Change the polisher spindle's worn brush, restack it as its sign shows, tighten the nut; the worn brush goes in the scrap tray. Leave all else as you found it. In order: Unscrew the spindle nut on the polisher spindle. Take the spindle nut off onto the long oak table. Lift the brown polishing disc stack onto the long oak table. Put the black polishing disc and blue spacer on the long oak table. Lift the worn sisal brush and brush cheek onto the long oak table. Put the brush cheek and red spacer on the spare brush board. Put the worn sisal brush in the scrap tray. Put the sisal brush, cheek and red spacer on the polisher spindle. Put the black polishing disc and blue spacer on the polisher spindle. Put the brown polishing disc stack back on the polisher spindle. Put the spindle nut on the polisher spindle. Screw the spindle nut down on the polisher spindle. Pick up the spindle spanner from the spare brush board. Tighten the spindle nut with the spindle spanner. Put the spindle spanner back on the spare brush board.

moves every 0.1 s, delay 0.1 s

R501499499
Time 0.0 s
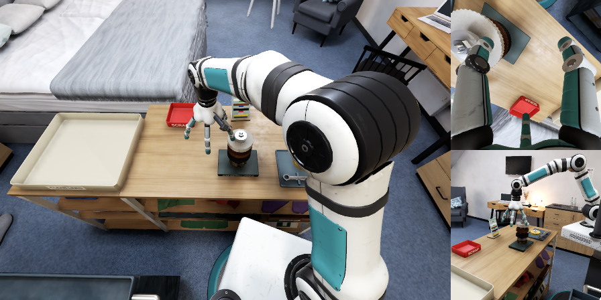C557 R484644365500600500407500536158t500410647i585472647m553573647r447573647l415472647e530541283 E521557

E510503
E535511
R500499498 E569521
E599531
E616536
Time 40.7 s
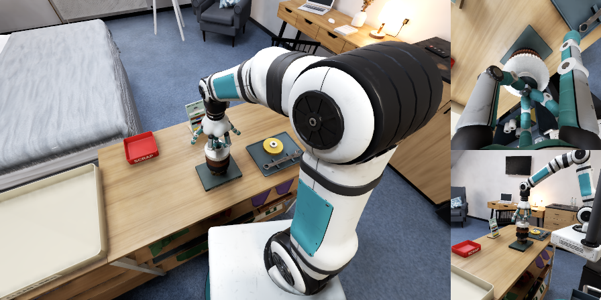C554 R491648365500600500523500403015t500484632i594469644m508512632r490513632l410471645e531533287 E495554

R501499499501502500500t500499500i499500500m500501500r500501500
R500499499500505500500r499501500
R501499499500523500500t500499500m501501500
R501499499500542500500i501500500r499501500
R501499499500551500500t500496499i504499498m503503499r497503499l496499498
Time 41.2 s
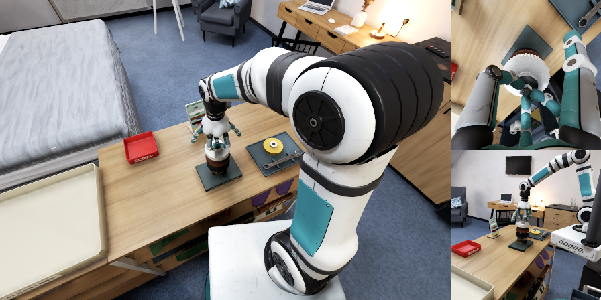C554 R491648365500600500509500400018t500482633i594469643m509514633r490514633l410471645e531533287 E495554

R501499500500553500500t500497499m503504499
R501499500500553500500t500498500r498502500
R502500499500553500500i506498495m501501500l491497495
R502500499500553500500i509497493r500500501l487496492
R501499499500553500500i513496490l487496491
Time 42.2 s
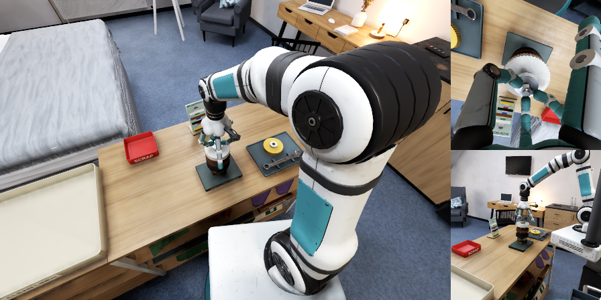C554 R491648365500600500404501529026t500479633i609465633m512517632r487517633l389464631e531533287 E495554

R501499499501553500500
R501499499500553500500i501500499
R502499499500553500500
R502499499500553500500
R501499499500553501500
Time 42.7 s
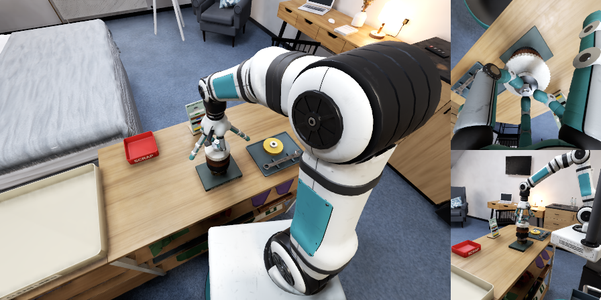C554 R491648365501600500471500596026t500479633i612463629m512517632r487517633l387463629e531533287 E495554

R501499499500553501500
R501499499500553500500
R501499499500553500500
R501499499500553500500
R502499499500553500500
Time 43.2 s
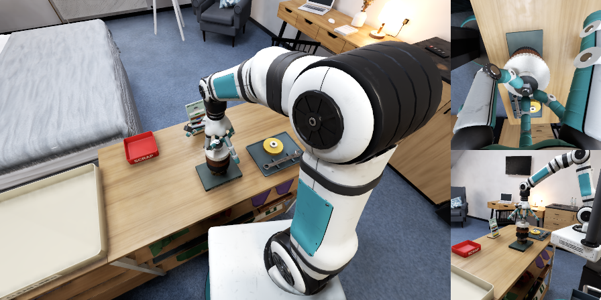C554 R491648365500600500564500577026t500479633i613463629m512517632r487517633l387463629e531533287 E495554

R501499499500553500500
R501499499500551500500
R501499499500535500500
R501499499501515500500
hold
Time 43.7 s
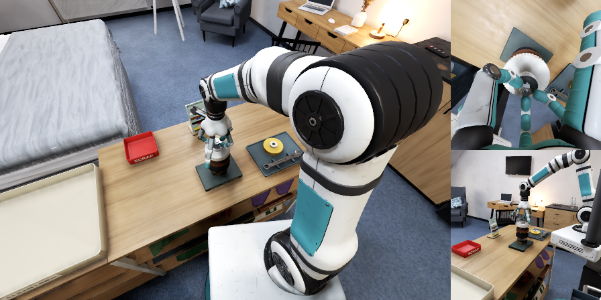C554 R491648365500600499600500500026t500479633i613463629m512517632r487517633l387463629e531533287 E495554

hold
hold
R502499499500499500500t500503500m499498501r502498500
Rt500505500m498496501r503496500
R501499499500499500500t500505500m497496500r503496500
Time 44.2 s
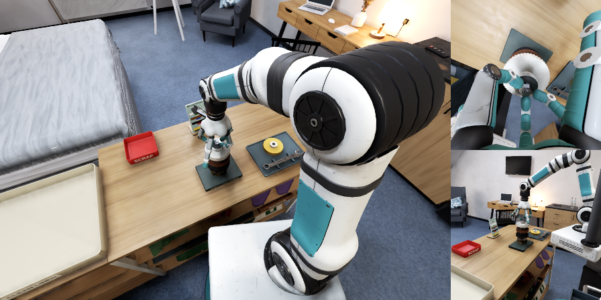C554 R491648365500600500600500498024t500481633i613463629m512516633r488516633l387463629e531533287 E495554

R501499499500495500500t500500499m497495500r503496500
R501499499500477500500t500499500m497495500r503496500
R502499499500458500500t500502499m499499499r501499499
R501499499500449500500t500506497i497501503m498497496r503497496l504501503
R500500499500447500500t500509494i494502505m496495494r504496494l506502505
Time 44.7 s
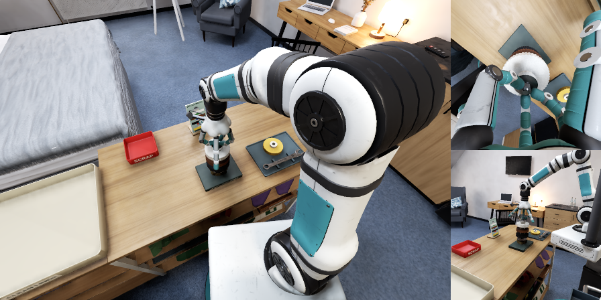C554 R491648365500600500592500539017t500482633i612463629m509513634r490512633l387463629e531533287 E495554

R500499499500446500500t500509494i494502505m496493494r505495495l506502505
R501499499500447500500i494502505l506502505
R501498499500447500500t500507495i494502505l506502505
R501498499500447500500i494502505l506502504
R501499499500447500500i494502504l506502504
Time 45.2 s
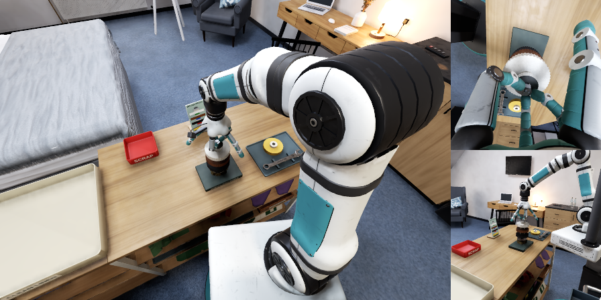C554 R491648365500600500518500598016t500484632i604466637m509514633r491512632l397466637e531533287 E495554

R501499499500447500500i494502504l506502504
R501499499500447500500i494502504l506502504
R501499499500447500500i494502504l507502504
R501499499500447500500l506502504
R501499499500446500500i498501501l505502503
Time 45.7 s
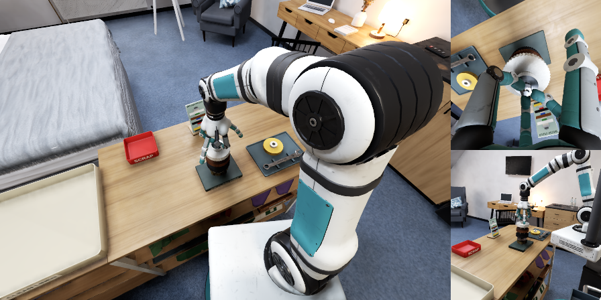C554 R491648365500600500422500563016t500484632i594469643m509514633r491512632l407469643e531533287 E495554

R501499499500446500500
R502499499500447500500
R502499499500447500500i499500500m496493495
R501499499500447500500
R501498499500447500500i498501501
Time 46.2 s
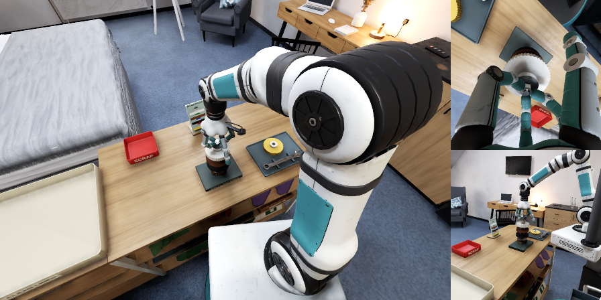C554 R491648365500600500402500479016t500484632i593470644m509514633r491513632l409471645e531533287 E495554

R502498499500447500500t500508494i497501501r504495496
R502499499500447500500
R502499499500447500500
R502499499500447501500
R502499499500447501500
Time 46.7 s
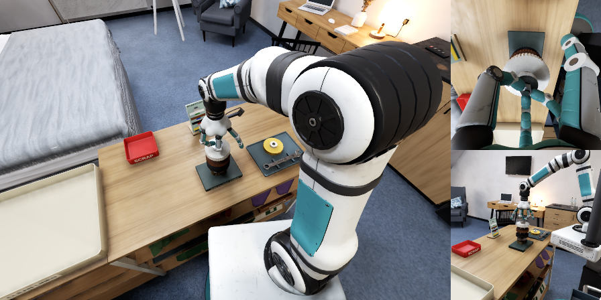C554 R491647365501600500463500407016t500484632i589471645m509514633r491513632l409471645e531533287 E495554

R502499499500448500500
R502499499501464500500
hold
R502499499500498500500
hold
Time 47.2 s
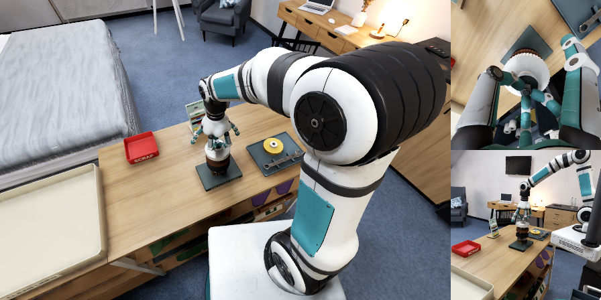C554 R491648365500600500524500403016t500484632i589471645m509514633r491513632l409471645e531533287 E495554

hold
R502497500t500510492i501500500m495492494r506494494
R502496500t500515487i502499499m492488490r508490490l499500499
R502494499t500516486i501500500m491487489r510488489l500500499
R501492499i499500500l501500500
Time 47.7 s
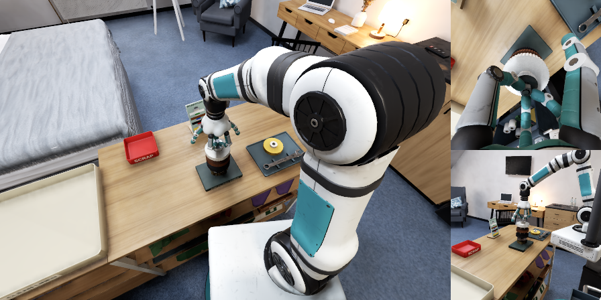C554 R491647365500600500524500403015t500485632i591471644m509514633r491513632l410471645e531533287 E495554

R501490499t500517485
R502489499m491486488
R502490499
R501492499
R500495499
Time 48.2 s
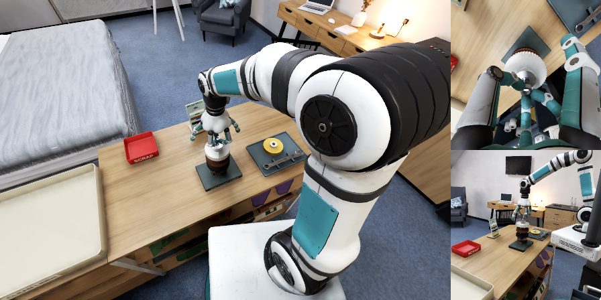C554 R491642365500600500523500403015t500485632i589471645m509514633r491513632l410471645e532533285 E495554

hold
hold
hold
Ri513496492l489496493
Ri515495491l487496492
Ri514495491l487496492
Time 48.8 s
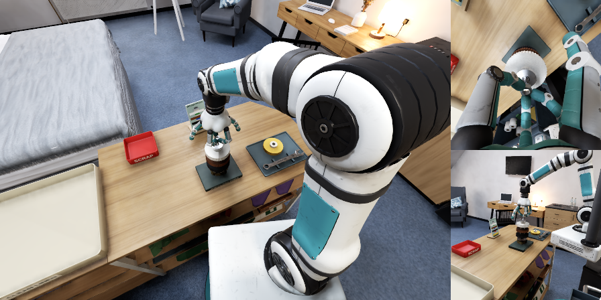C554 R491642365500600500523500403015t500485632i595469641m509514633r491513632l406469642e532533284 E495554

Ri512496491l488496491
Ri509497492l489497491
hold
hold
hold
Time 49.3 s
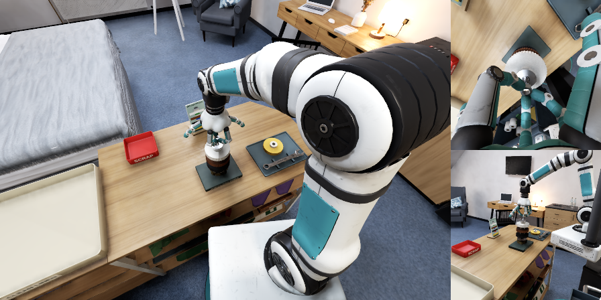C554 R491642365500600500523500403015t500485632i611464630m509514633r491513632l389464630e532533284 E495554

hold
R493498505500503500500
R484497510500506500500
R481500512500507500500
R482505511500507501500
R482511510500508501500
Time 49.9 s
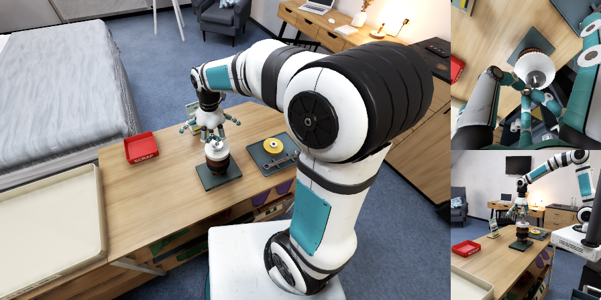C554 R485641369501600500516500401015t500485632i610464630m509514633r491513632l388464629e529534289 E495554

R481517511501509500500
R476527514501510500500
R471535517500511501500
R471540518500511501500
R473542516501511500500
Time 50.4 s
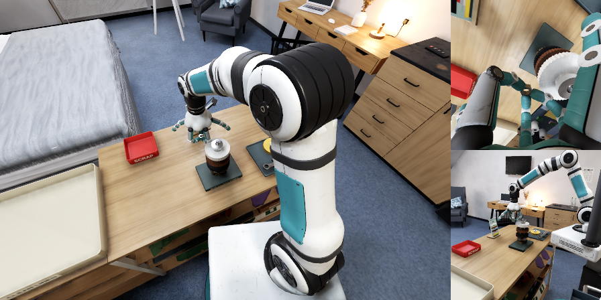C554 R473653377500600500499500400015t500485632i610464630m509514633r491513632l388464629e519541301 E495554

R477544513501510500500
R480546511501508501500
R483548510501507501500
R484549509500507501500
R485550509500507501500
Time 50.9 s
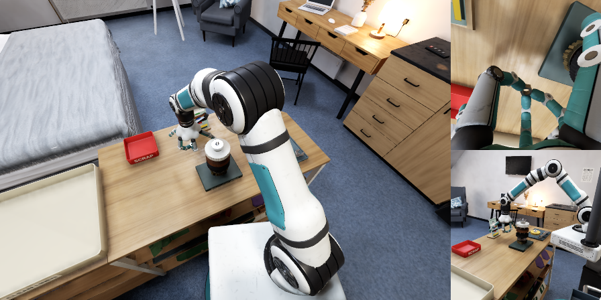C554 R460678384501600500482500402015t500485632i610464630m509514633r491513632l388464629e507555316 E495554

R486548509501506500500
R489542507501504500500
R492534504501503501500
R497523501
R500513500
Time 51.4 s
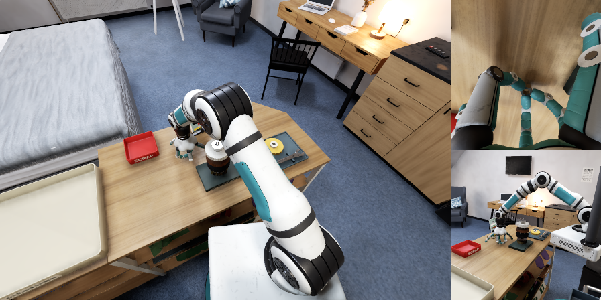C554 R453703388501600500472500404015t500485632i610464630m509514633r491513632l388464629e498572326 E495554

R501505499
R501501499
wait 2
Rt500509493i501500500m495492495r505493495
R501501499t500499500i500501500m500499500r500499500
R501500499i499500500m500501500r500501500
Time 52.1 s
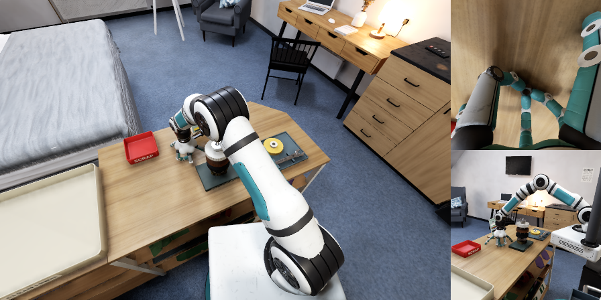C554 R453706389500600500472500404015t500485632i612464629m509514633r491513632l388464629e497575327 E495554

Rt500499500m501501500r499501500
Rt500499500m501501500r499502500
Rt500499500m501501500
Rt500495500m504505500r497505500
Rt500490500i502500499m506508500r494508500
Rt500488500i501500501m509511500r492510500
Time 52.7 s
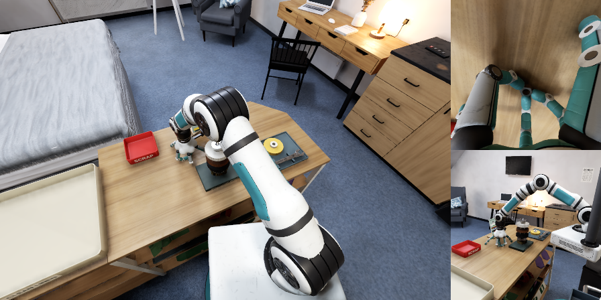C554 R453707389500600500472500404021t500481632i608464631m510516632r490515632l388464629e497575327 E495554

R501497500t500488501i503499498m510512501r492509501l500500501
R501487500t500486505i503499499m507509505r493509505l501500501
R501475499t500491508m505507509r494508508l500500501
R503461497t500491512m504506511r496506510l499499499
R506452495t500492510m503505508r494509510
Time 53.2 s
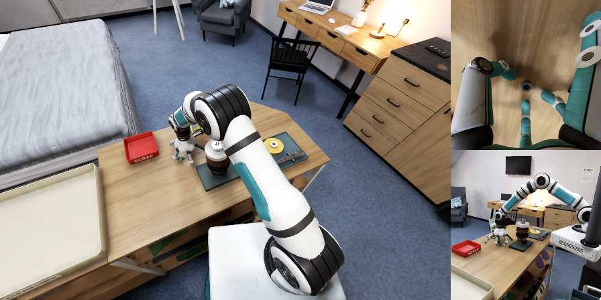C554 R453702389500600500472500404058t500462637i612463629m522530637r479529637l388464630e498572326 E495554

R510447495t500490505m506508505r493510506
R513447493t500490501m507509503r493510503l498499498
R514447491t500489500m508510502r493509501
R514447490t500489500m507510500r493509500
R515449491t500489500m507510500r493510500l498500498
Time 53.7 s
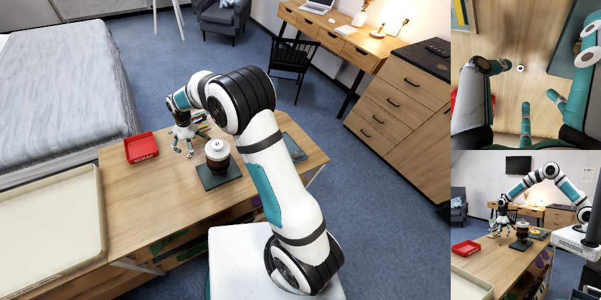C554 R457675386500600501472501404089t500447646i613463629m531542647r469542647l389463630e507555316 E495554

R515453491t500489500m507510500r493510500
R513464493t500490500m506508500r494509500
R511474493
R514478491m502503500
R520477487l497499497
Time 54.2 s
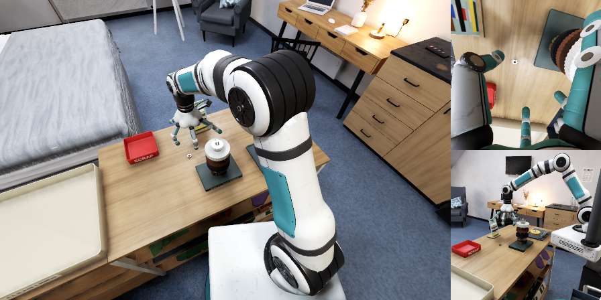C554 R464654382500600501472500404121t500431647i613463629m540555647r460556647l389464631e515545306 E495554

R530476482
R539476477
R544481474
R543488473
R534493479
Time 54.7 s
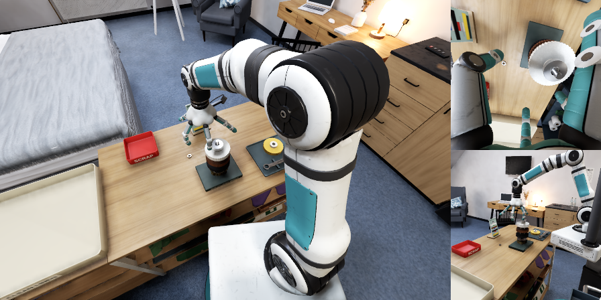C554 R480642372499600501472501404123t500430647i613463629m541557647r459556647l388464630e527535292 E495554

R524495486
R512498492
hold
hold
hold
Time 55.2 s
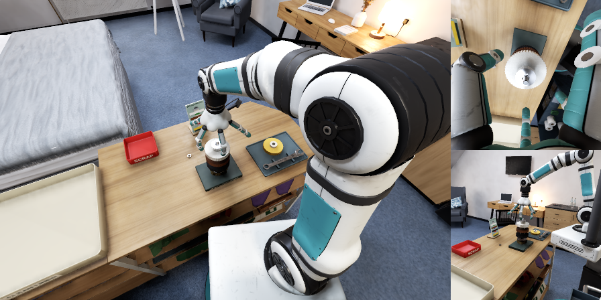C554 R491640365500600500472500404123t500430647i613463629m541557647r459556647l388464630e532532284 E495554

hold
hold
R502499499
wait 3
Rt500499500i499501501m501501500r499501500l500500499
Rt500494501i493503507m504505501r496505501l506502505
Rt500488502i483506513m508511501r492511501l515505511
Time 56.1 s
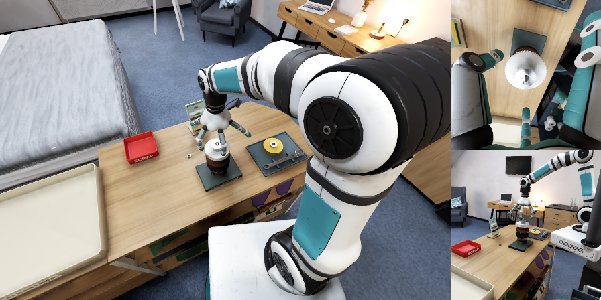C554 R491640365500600500472500404125t500429647i612464630m542557647r459557647l390464632e532532284 E495554

Rt500485500i477507515m510513500r490513500l520506512
Rt500486499i479506512m508510499r492511499l517505509
Ri488504506l509503503
hold
Rm500501500
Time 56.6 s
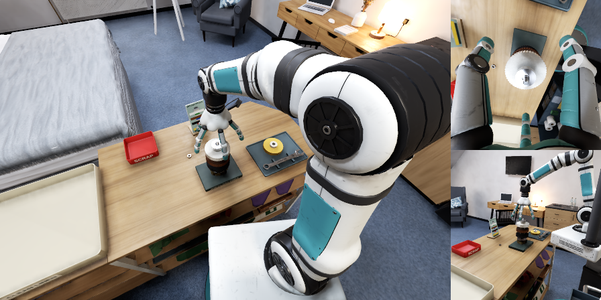C554 R491640365500600500472500404158t500410647i587472646m553572647r447573646l416473649e532532284 E495554

Rt500501500
R501505499t500504500i496501500m497497500r502497500l502501499
R501516499t500508500i493502500m496494500r504494500l506502500
R502528499t500510500i491503500m494492500r506492500l509503500
R502537499t500510500i490503500m494492500r506492500l509503500
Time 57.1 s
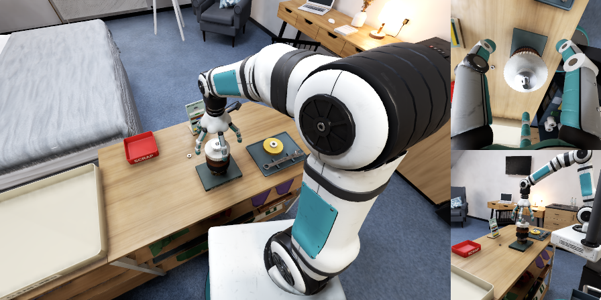C554 R491645365500600500472500404153t500416647i580474647m550568647r450568647l420474647e532533285 E495554

R502540499t500508500i490503500m494492500r506492500l510503500
R501537499t500506500i491503500m495493500r506492500l509503500
R501529499t500505500i496501500m498497500r502496500l504501500
R501520499t500505500i497501500m498497500r502497500l503501500
R502511499t500502501i489504501m493491501r507491501l511503501
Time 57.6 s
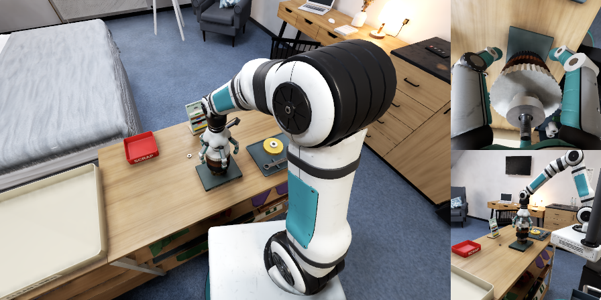C554 R491664365500600500472500404128t500428647i568478647m542558647r458558647l432478647e527536294 E495554

Rt500496500i500500499m500500499r501500500l501500500
R501500499t500499499i501500499m501501499r499501499
Rt500502499m502503499l496499499
hold
hold
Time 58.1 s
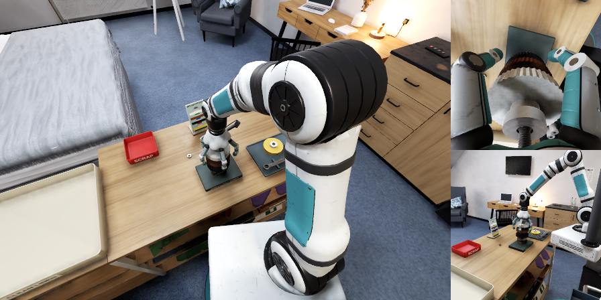C554 R491666365500600500472500404124t500429647i566479646m541556647r459556646l434478647e526537296 E495554

hold
Rt500505500i496501500m498497500r503496500l503501500
Rt500507500i494502500m497496500r504495500l505502500
Rm497496500
Rt500502500i494502500m497496500r504495500l505502500
Ri494502500m497496500r504495500l505501500
Rt500501500i495502500m497496500r504495500l505501500
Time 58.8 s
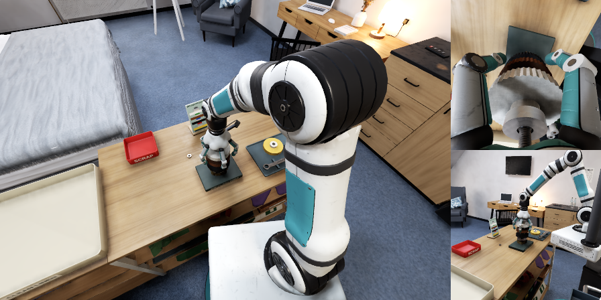C554 R491666365500600500472500404110t500436647i559481646m537552646r463550646l439481647e526537296 E495554

Rt500502500i495501500m497496500r503495500l505501500
Rt500503500i495501500m497496500r503496500l505502500
Rt500504500i495501500m497496500r500500501l505502500
Rt500504500i500500501m497496500l500501500
Rt500505500m500499500l499500500
Rt500505500m501500500
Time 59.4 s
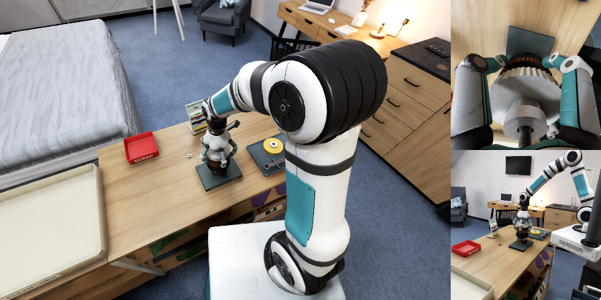C554 R491666365500600500472500404101t500441647i554482646m534547647r466547647l444482647e526537296 E495554

Rt500505500
Ri494502499m496494500r504495499l507502500
Rt500512498i481506497m487483497r512484497l519506498
Rt500521496i471510493m480473493r518474493l530510494
R501494499t500523495i469511491m479472491r520473492l532511492
R501486499
R501474499
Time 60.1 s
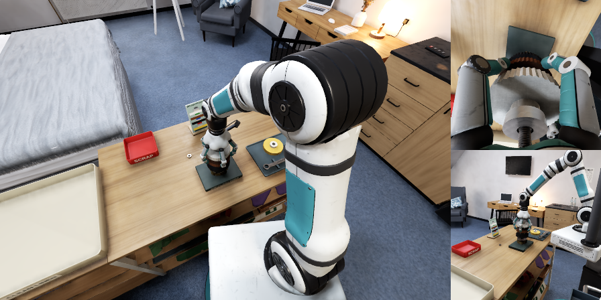C554 R491665365500600500472500404095t500445647i552483647m532545647r467545647l445482647e527537295 E495554

R501460499m480472491
R501451499
R501448499
R501453499
R501464500
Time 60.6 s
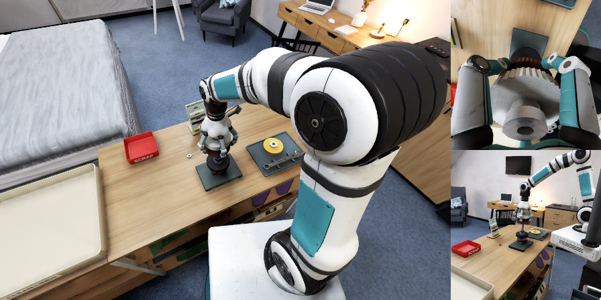C554 R491645365500600501472501404095t500445647i552483647m532545647r467546647l445482647e532533285 E495554

R501478499
R501490499
hold
hold
R492499492i471512492r519473492l531512492
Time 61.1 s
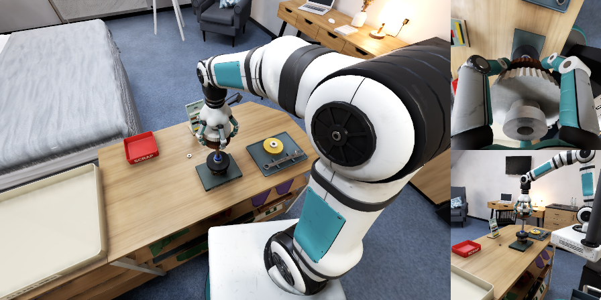C554 R491635365500600500472500404095t500445647i552483647m532545647r467546647l445482647e534532281 E495554

R481501484
R469506475
R462512469
R460521468
R463528470
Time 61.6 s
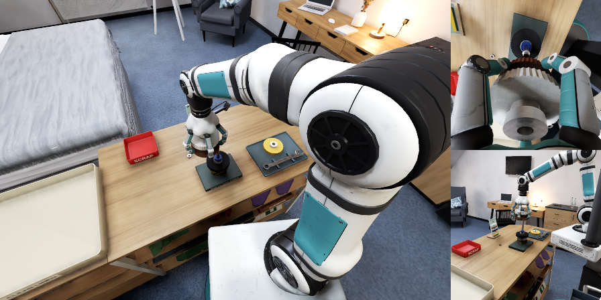C554 R478638356500600500472501404095t500445646i552483647m532545647r467546647l445482647e531532280 E495554

R465533472
R466534474
R467536473
R467536473
R467536473
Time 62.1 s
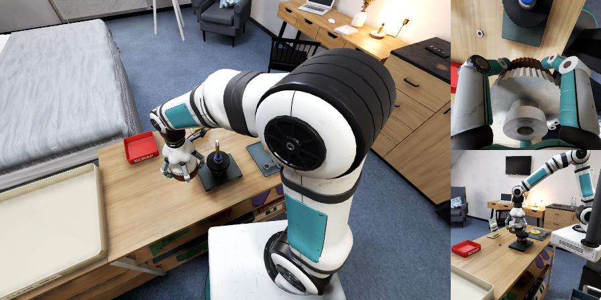C554 R459656341501600500472501404095t500445646i552483647m532545647r467546647l445482647e520535285 E495554

R466535473
R466535473i471513492m481471491
R466535474
R467536474
R467535474
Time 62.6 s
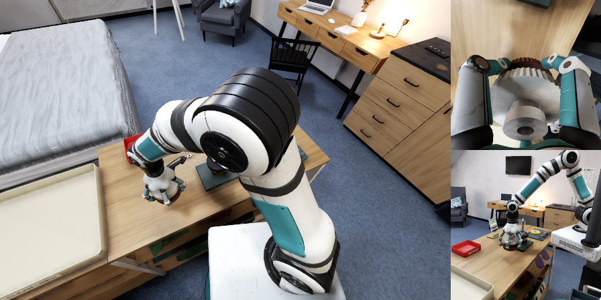C554 R440676327501600500472501404095t500445646i552483647m533545647r467546647l445482647e503543289 E495554

R468534474
R469533476
R477528482
R486522488
R495516495
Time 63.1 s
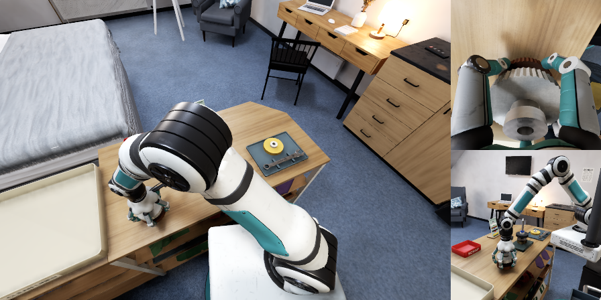C554 R424695315501600500472501404095t500445646i552483647m533545647r467546647l445482647e486555289 E495554

R500512498
R501505500
hold
hold
hold
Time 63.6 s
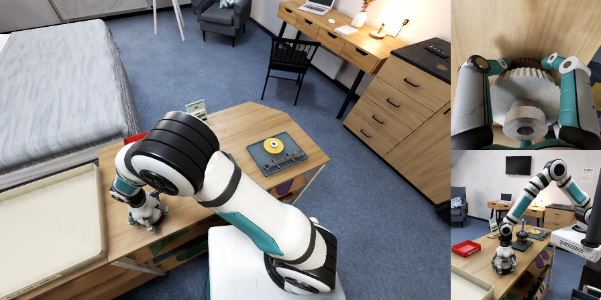C554 R422700314500600500472500404095t500445646i552483647m533545647r467546647l445482647e482558290 E495554

Ri471514492l531513492
R501499500t500517497i478511495m485478494r515479495l523510495
R501500499t500506499i492504499m495492499r505493499l508503499
Rt500499500i500499500m500500501r500500501l500499500
R501499499i501500500m500501500r499500500
Rt500499500r499500500l499500500
R501499500i501500500m501500500
Rt500498500i502499500m502502500r499502500l498500500
Rt500493500i507498500m504505500r496505500l494498500
Rt500490500i509497500m506507500r494508500l491497500
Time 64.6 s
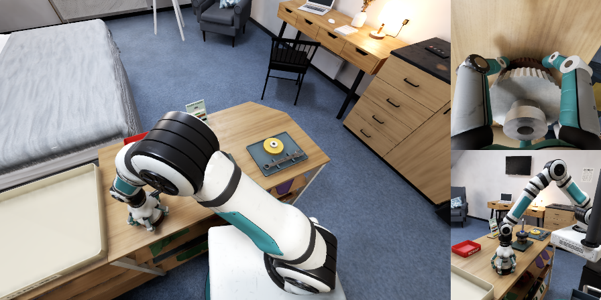C554 R422701314500600500472500404101t500443646i555482647m534548647r465548647l443482647e482558290 E495554

Rt500489500i511497500m506508500r494509500l490496500
Rt500489500i511497500m506508500r494509500l490496500
Rt500490500i511497500m506509500r494508500l490497500
R501497499t500489500i510497500m507509500r493509500l489497500
R501486499t500490500i510497500m507509500r493509500l489497500
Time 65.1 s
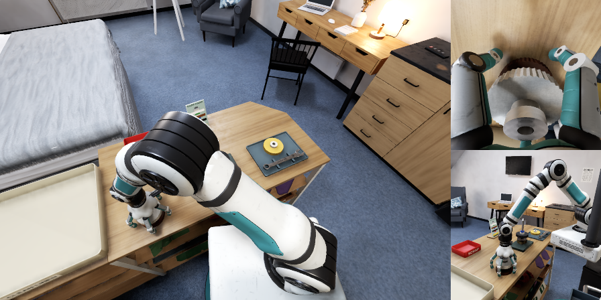C554 R422701314500600500472500404134t500425647i571477647m544561647r456561647l427476647e482558290 E495554

R501474500t500489500i511496500m507509500r493509500l489496500
R502462501500501500500t500491500i510497500m505507500r495507500
R504458503l497499500
R506465507500502500500r499501500
R509477512499503500500
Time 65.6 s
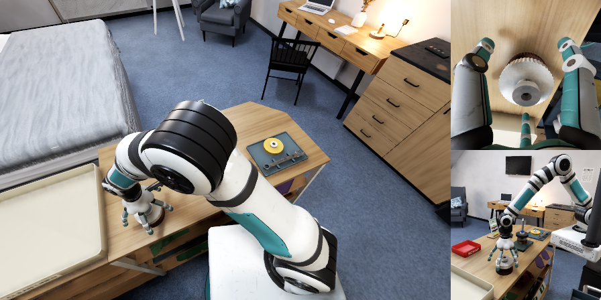C554 R422686315500600500471500404158t500411647i586472647m553572647r447573647l414472647e489551287 E495554

R513483520499505500500
R519484528500508500500
R527483536500510501500
R533483541499512501500
R536483542499513501500
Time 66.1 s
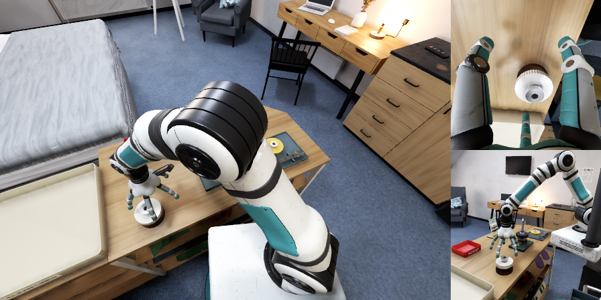C554 R431676327499600500460499408158t500410647i586472647m553573647r447573647l414472647e499545290 E495554

R538484540500513501500
R541485538500513501500
R543485536499513501500
R546485533499513500500
R548485529499514500500
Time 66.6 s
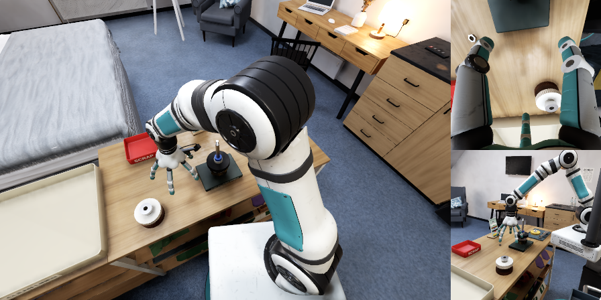C554 R451668348496600498439496421158t500410647i586472647m553572647r447573647l414472647e511541295 E495554

R549485527500514500500
R550486526500513500500
R551487524499513501500
R552490523499513501500
R553494519499513500500
